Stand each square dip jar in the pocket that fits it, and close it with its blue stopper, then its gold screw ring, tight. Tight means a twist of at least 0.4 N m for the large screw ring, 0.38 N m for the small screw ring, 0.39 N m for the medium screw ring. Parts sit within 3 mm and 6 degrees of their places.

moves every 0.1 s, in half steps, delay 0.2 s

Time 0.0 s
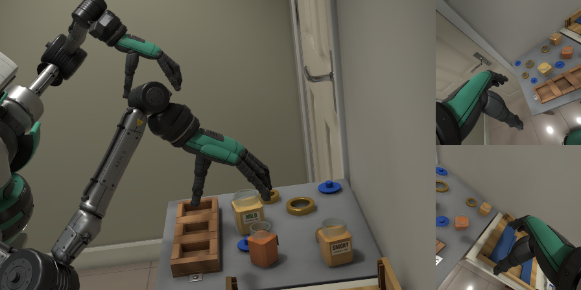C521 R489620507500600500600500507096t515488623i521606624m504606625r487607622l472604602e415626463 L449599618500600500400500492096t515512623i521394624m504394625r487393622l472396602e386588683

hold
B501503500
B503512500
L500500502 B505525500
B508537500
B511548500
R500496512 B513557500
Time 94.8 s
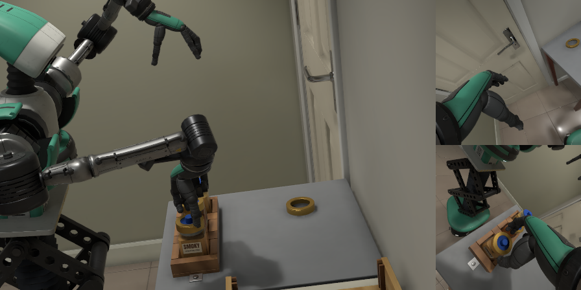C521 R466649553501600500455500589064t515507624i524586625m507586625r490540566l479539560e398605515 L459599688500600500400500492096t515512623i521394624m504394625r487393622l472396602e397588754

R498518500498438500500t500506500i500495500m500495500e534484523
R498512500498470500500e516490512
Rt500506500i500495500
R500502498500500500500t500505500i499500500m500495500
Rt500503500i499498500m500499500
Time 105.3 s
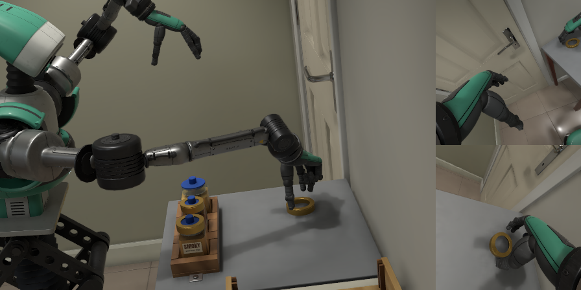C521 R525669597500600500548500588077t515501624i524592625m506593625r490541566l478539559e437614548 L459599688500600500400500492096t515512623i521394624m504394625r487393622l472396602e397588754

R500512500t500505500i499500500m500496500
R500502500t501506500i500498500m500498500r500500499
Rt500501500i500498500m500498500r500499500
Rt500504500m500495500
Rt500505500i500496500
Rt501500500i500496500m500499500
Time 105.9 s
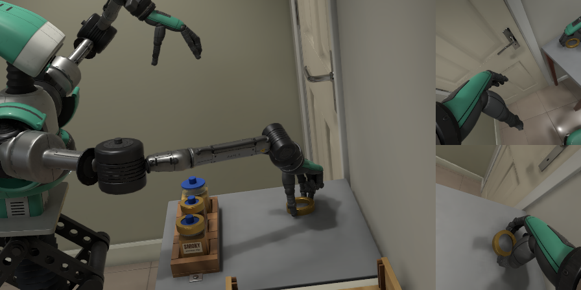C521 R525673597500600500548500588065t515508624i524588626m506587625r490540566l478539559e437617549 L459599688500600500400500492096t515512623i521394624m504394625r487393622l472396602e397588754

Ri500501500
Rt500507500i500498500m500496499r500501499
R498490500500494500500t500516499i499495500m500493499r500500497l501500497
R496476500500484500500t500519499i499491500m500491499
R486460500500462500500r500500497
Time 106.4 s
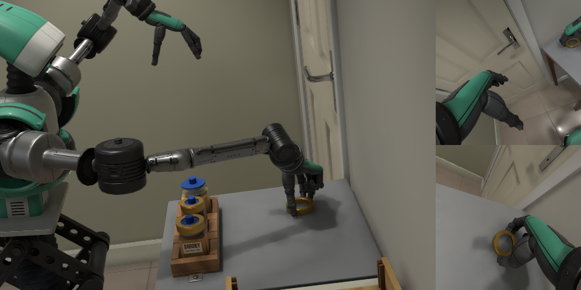C521 R525673597500600500548500588061t515509624i524586626m506585625r490540566l478539559e437617549 L459599688500600500400500492096t515512623i521394624m504394625r487393622l472396602e397588754

R468450503500434500500t501518498i499490499m500490498r500500497l501500498
R450446505500410500500r500500497l500500498e521482546
R436446505500396502500r500500497l500500498e525478558
R428448503498390502500i499492500m500491499r500500497l500500498e523476560
R424452506498386502500e519478558
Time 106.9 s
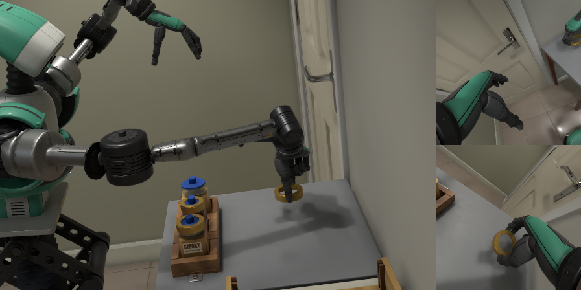C521 R518662597501600500499500600059t515510625i524584625m506584625r490540561l479540555e440615554 L459599688500600500400500492096t515512623i521394624m504394625r487393622l472396602e397588754

R428456503500392502500r500501497l500501498e511478544
R434466503500406504500e505482528
R440470503498418502500e500476508
R442472503498418502500t500518498i499491499r499501499l500501499e494452504
R438472503498414502500e488424502
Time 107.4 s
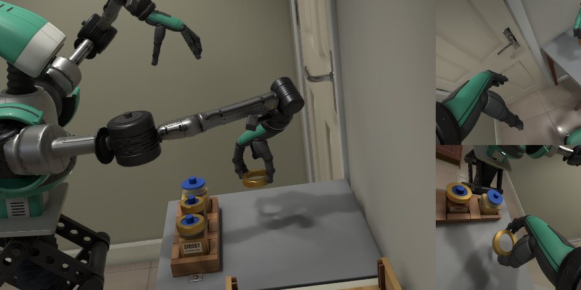C521 R500652598501600501421500562059t515511624i524585626m506584625r490541557l479540552e443609564 L459599688500600500400500492096t515512623i521394624m504394625r487393622l472396602e397588754

R432472501498410502500e482406502 Le500500500
R424472502498400502500r500502499l500501499e472404499
R418470502498392502500e468414493
R416474502498390502500e468434483
R420480502498396502500e467450475
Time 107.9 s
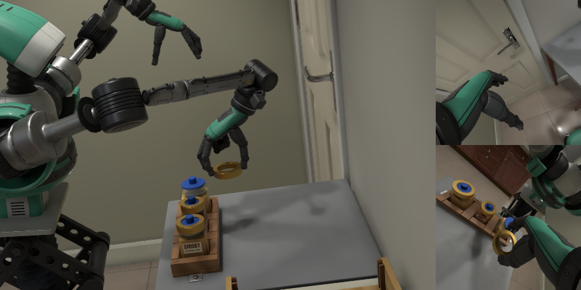C521 R484645599501600500401501486059t514511624i524585625m506584625r490542556l478542551e439591564 L459599688500600500400500492096t515512623i521394624m504394625r487393622l472396602e397588754

R430492501498414504500e473468475
R444500501498436502500e483488474
R464508501500462502500
R482510500500482502500
R492510500500494502500
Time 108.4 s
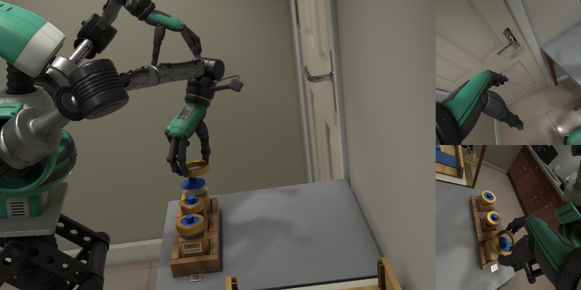C521 R468642600501600500434500425059t514511624i524585625m506584625r490543556l478542551e432580558 L459599688500600500400500492096t515512623i521394624m504394625r487393622l472396602e397588754

R498506500
hold
R500500500
hold
hold
R498510506
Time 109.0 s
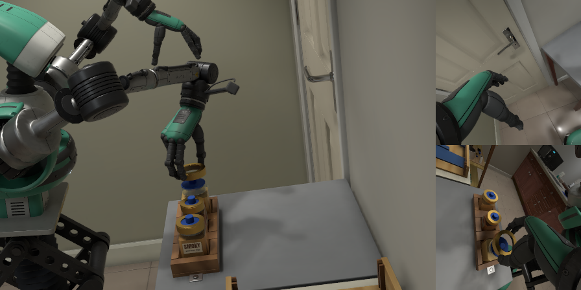C521 R465643600500600500440500420059t514511624i524585625m506584625r490543556l478542551e432580556 L459599688500600500400500492096t515512623i521394624m504394625r487393622l472396602e397588754

R496522508
R496530508
R498530502
R500524500
R500518498
R498508500
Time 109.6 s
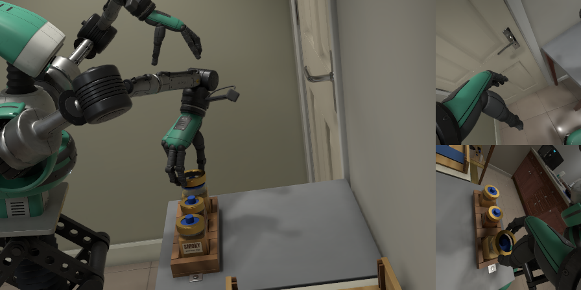C521 R465649601500600500440500420059t514511624i524585625m506584625r490543556l478542551e434583557 L459599688500600500400500492096t515512623i521394624m504394625r487393622l472396602e397588754

hold
hold
hold
R500500500500524500500
R502500500500552500500e502506498
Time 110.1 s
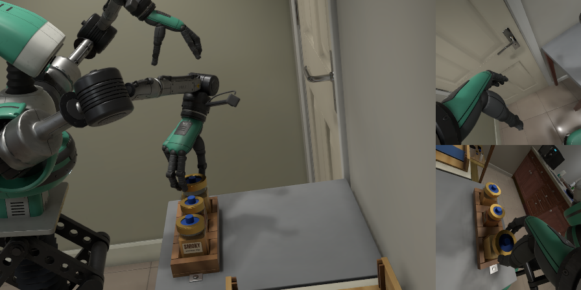C521 R465651601500600500440500420059t515511624i524585625m506584625r490543556l478542551e434584557 L459599688500600500400500492096t515512623i521394624m504394625r487393622l472396602e397588754

R502502502500582500500
R502502502500602500500e496508482
R504502500500614500500t503517498i499491500m500490498
R504502500500616500500
R504502500500616500500e475532432
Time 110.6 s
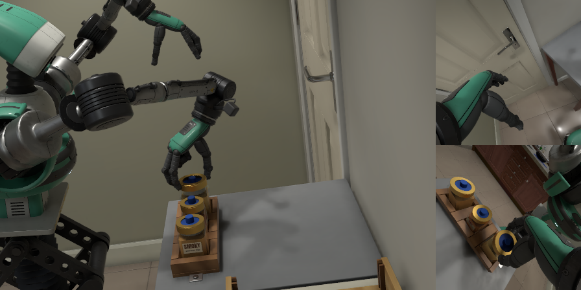C521 R465651601500600500405500468059t514511624i524585625m506584625r490543556l478542551e434586555 L459599688500600500400500492096t515512623i521394624m504394625r487393622l472396602e397588754

R504502500502616500500e464542419
R504502500502616500500e452548411
R504502498502616500500
R502502498500616500500t499517498
R502502498500614500500e421514428
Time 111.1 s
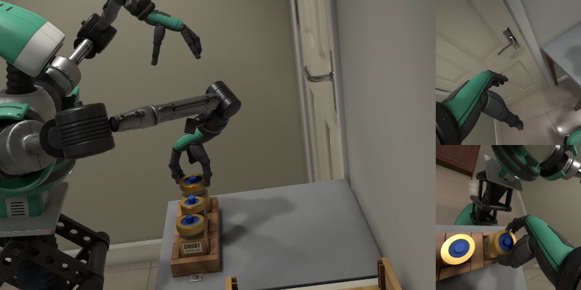C521 R466651601500600500423500564059t517511624i524585625m506584625r490543556l478542551e426593538 L459599688500600500400500492096t515512623i521394624m504394625r487393622l472396602e397588754

R502502498500614500500
R502502498500614498500
R500502498500610498500
R500502498502604500500
R500502498502598500500
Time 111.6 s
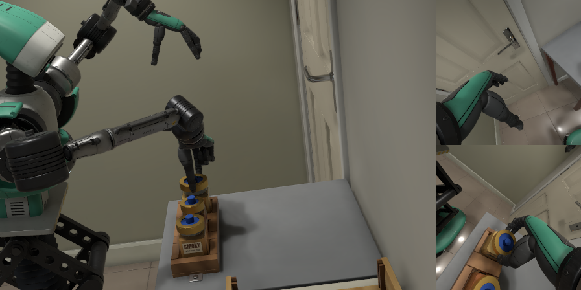C521 R466651600500600499503501600059t516511624i524585625m506584625r490543556l478542551e407598521 L458599688500600500400500492096t515512623i521394624m504394625r487393622l472396602e397588754

R500502498500596500500e474516487
R500502500500598500500e494514494
R500502498500602500500
R500502498498606500500e540488517
R500502498498610500500
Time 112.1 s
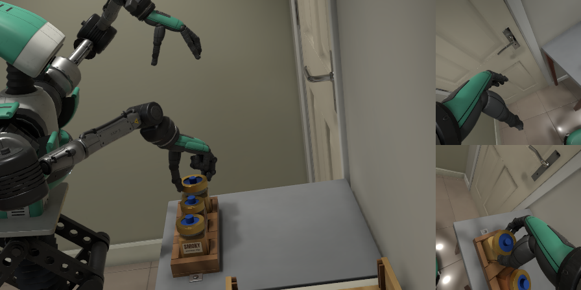C521 R466652600500600500584500555059t515510624i524584625m506584625r490543556l478542551e398603515 L459599688500600500400500492096t515512623i521394624m504394625r487393622l472396602e397588754

R500502500498614500500e583450554
R500502500498616500500
R498502500498618500500e592434594
R498502500498618502500e582444598
R498502500498618502500e568452597
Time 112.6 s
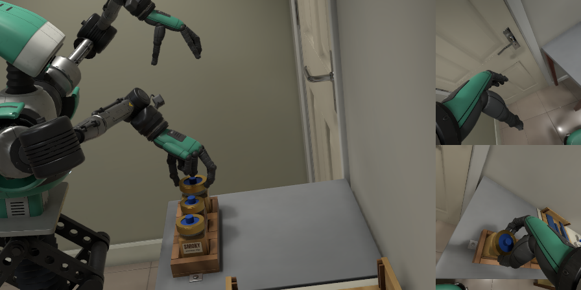C521 R465652600501600501593500462059t515510624i524584625m506584625r490543556l478542551e414595526 L459599688500600500400500492096t515512623i521394624m504394625r487393622l472396602e397588754

R498502500498616502500e552454595
R498502500498616500500e534446593
R500502500498616500500e522452584
R500500500500612500500t500513499i499494500m500494500e513462572
R500502500500594500500t500504500i500498500m500498500e494440578
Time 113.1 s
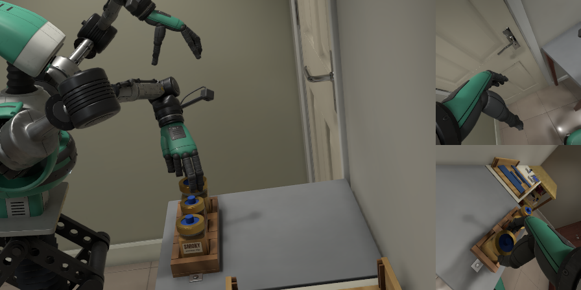C521 R465652601500600500517500401059t515510624i524584625m506584625r490543556l478542551e429581549 L459599688500600500400500492096t515512623i521394624m504394625r487393622l472396602e397588754

R500500500500570500500t500499500i500501500m500501500e474420589
R502498500500540498500t501499500i500502500m500501500e475442565
Rt501499500i500502500m500502500
Rt501498500i500503500m500502500
R500500498t501495500i500504500m500505500r500499502l500499501
